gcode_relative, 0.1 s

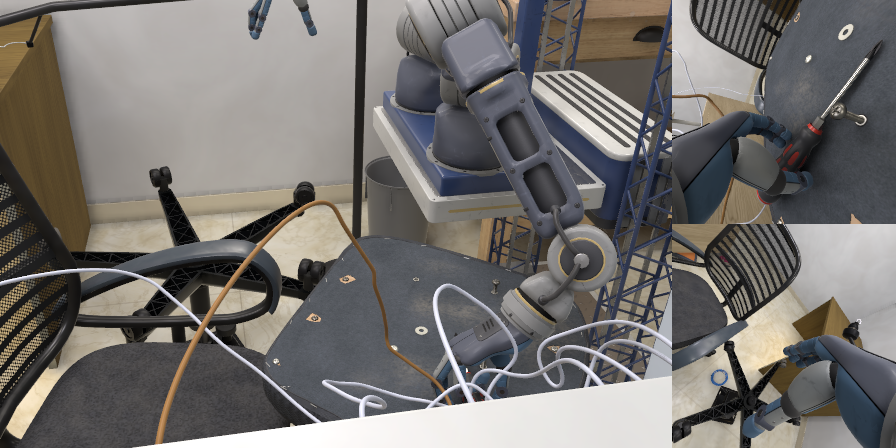R 521 8 951, 0 0 -100, 100 0 0, 81, tips 13 -10 103, 18 89 104, 3 90 105, -11 90 102. L 376 651 678, 4 22 -97, -98 19 0, 45, tips 13 -11 105, 20 -69 105, 5 -68 105, -8 -34 56. Camera 650 1224 1289, -16 -84 -51, -98 18 1

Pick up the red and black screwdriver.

T2 G91 G1 X0.0 Y0.0 Z0.0 A0.0 B0.0 C0.0 S35.5
T2 M100 (thumb) -0.1 -2.9 0.0
T2 M100 (index) 0.0 2.6 0.0
T2 M100 (middle) 0.0 2.7 0.0
